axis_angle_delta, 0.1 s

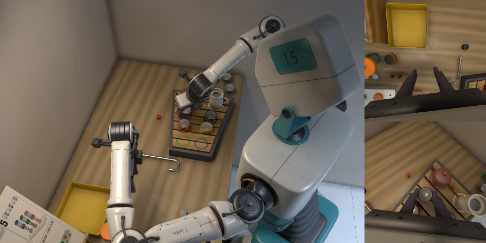R 509 -62 81, 38 -14 -91, -36 -93 -1, 46. L 410 320 138, 0 0 -100, 64 -77 0, 56. Base. Camera -95 645 1159, 41 -47 -78, -76 -65 -1

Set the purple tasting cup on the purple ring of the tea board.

right position: 0.0 0.0 -0.4; rotation: -0.67 0.67 0.31 0.1; gripper: 4.0
left position: 0.0 0.0 0.0; rotation: -0.98 -0.18 -0.12 0.1
base: 0.0 0.0 0.0
